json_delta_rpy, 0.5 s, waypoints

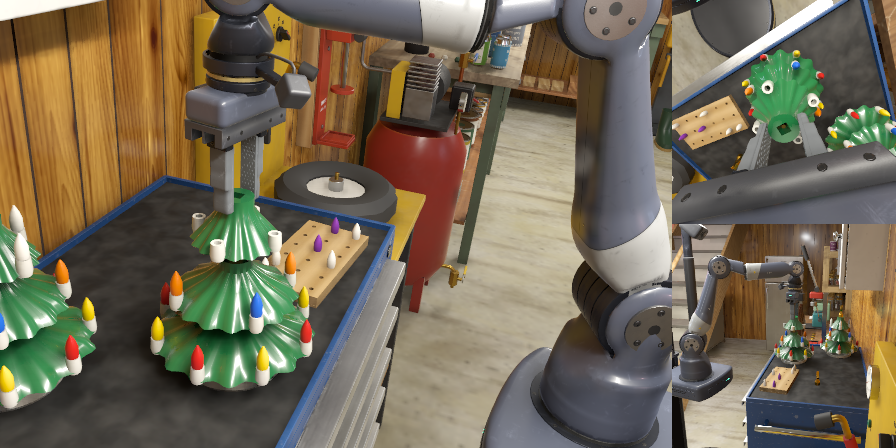R 470 246 226, -1 -1 -100, 0 100 -1, 36. Base. Camera 89 762 529, 40 -79 -46, -87 -49 9

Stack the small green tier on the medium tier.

{"arm": {"position": {"x": 0.0, "y": 0.0, "z": -20.0}, "rotation": {"roll": -0.1, "pitch": -0.1, "yaw": 0.0}, "grip": 0.24}, "base": {"forward": 0.1, "left": 0.4, "turn_left": 0.0}}
